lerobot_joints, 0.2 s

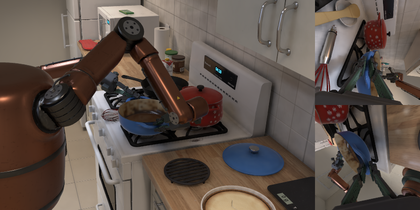R joints 117 24 143 122 90 100 107, 506 -341 1040, 36 72 -60, -45 -43 -78, 13. L joints 69 28 -50 62 123 -53 4, 733 -106 1038, 6 -93 -36, -35 -35 87, 12. Torso joints 437. Camera -757 -950 1758, 82 40 -41, 44 -90 1
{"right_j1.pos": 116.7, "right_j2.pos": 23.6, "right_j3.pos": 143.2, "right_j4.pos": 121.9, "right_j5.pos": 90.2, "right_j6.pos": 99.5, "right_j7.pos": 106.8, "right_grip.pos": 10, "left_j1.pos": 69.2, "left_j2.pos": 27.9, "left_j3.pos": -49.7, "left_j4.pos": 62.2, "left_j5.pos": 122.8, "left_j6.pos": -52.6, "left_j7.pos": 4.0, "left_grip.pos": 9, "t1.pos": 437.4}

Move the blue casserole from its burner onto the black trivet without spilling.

{"right_j1.pos": 118.4, "right_j2.pos": 25.4, "right_j3.pos": 139.0, "right_j4.pos": 122.7, "right_j5.pos": 85.8, "right_j6.pos": 101.6, "right_j7.pos": 105.5, "right_grip.pos": 0, "left_j1.pos": 70.1, "left_j2.pos": 30.5, "left_j3.pos": -52.1, "left_j4.pos": 69.5, "left_j5.pos": 122.1, "left_j6.pos": -48.3, "left_j7.pos": 9.6, "left_grip.pos": 0, "t1.pos": 438.1}
